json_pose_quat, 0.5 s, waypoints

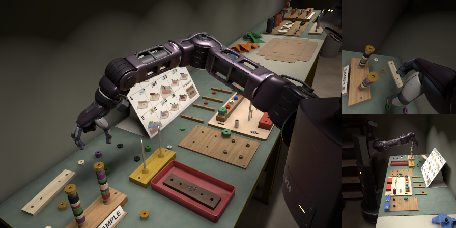R 566 -213 181, 0 0 -100, 99 17 0, 55, tips 13 5 105, 20 73 105, 6 73 105, -8 34 55, -17 32 50. Base. Camera 364 357 588, -1 -86 -51, -100 4 -5
{"arm": {"position": [0.566, -0.213, 0.181], "rotation": [0.001, 0.646, 0.763, -0.002], "gripper": 0.055, "thumb": [0.013, 0.005, 0.105], "index": [0.020, 0.073, 0.105], "middle": [0.006, 0.073, 0.105], "ring": [-0.008, 0.034, 0.055], "little": [-0.017, 0.032, 0.050]}, "base": [0.000, 0.000, 0.000]}

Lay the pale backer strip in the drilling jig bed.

{"arm": {"position": [0.565, -0.214, 0.181], "index": [0.020, 0.074, 0.105], "little": [-0.018, 0.032, 0.050]}, "base": [0.062, 0.016, 0.003]}
